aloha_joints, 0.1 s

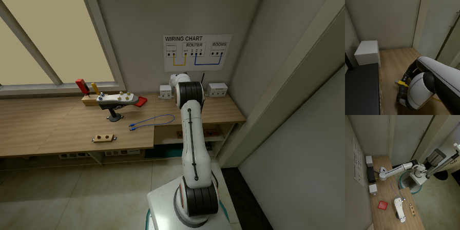R joints 19 45 72 -75 90 129, 648 -414 804, 26 -42 -87, -84 -54 1, 0, tips 25 53 154, 26 82 156, 9 64 89, -14 61 79, -31 60 72. Torso joints 355. Base. Camera 16 121 1424, 64 -30 -71, -42 -91 0
[0.337, 0.779, 1.255, -1.305, 1.575, 2.257, 0.00, 0.025, 0.053, 0.154, 0.026, 0.082, 0.156, 0.009, 0.064, 0.089, -0.014, 0.061, 0.079, -0.031, 0.060, 0.072, 0.355, 0.000, 0.000, 0.000]

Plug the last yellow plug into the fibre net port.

[0.330, 0.805, 1.245, -1.334, 1.589, 2.266, 0.00, 0.026, 0.060, 0.151, 0.027, 0.075, 0.153, 0.009, 0.064, 0.089, -0.014, 0.060, 0.079, -0.030, 0.060, 0.072, 0.355, 0.000, 0.000, 0.000]
